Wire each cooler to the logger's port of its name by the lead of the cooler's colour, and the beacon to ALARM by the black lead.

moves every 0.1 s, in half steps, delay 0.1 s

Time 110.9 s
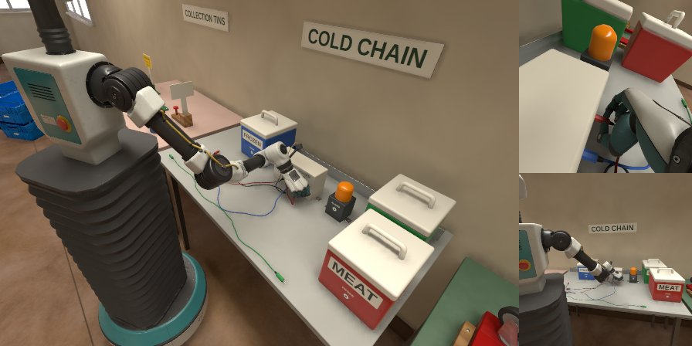C537 R554684460524596517558500419001t518534607i519555608m506546563r490543556l478542551e468626418

Rt503517488i504480485
R502498506500508500500t503518488
R505498509500514500500
R507496512500514500500
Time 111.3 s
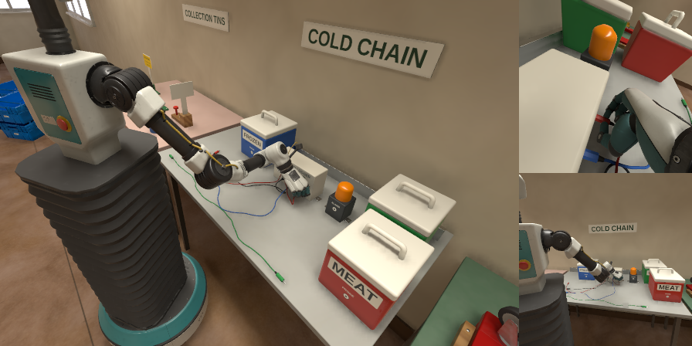C537 R555685460524596517557500418001t518534606i519554608m506546563r490543556l478542551e468627420

R510494513500510500500
R513496513
R515496516
R515496516
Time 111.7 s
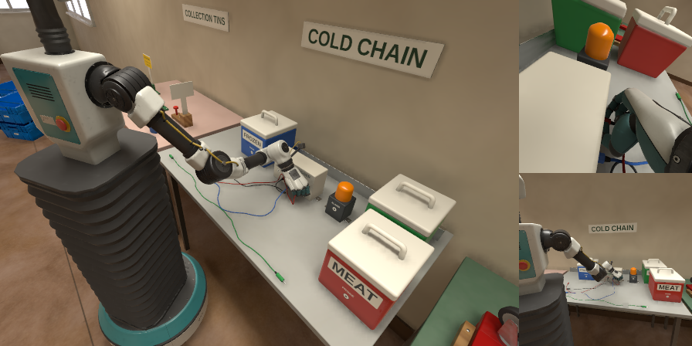C537 R555685461525596515550500414001t516534606i519555608m506546563r490543556l478542551e468627426

R513496513
R511496514
hold
hold
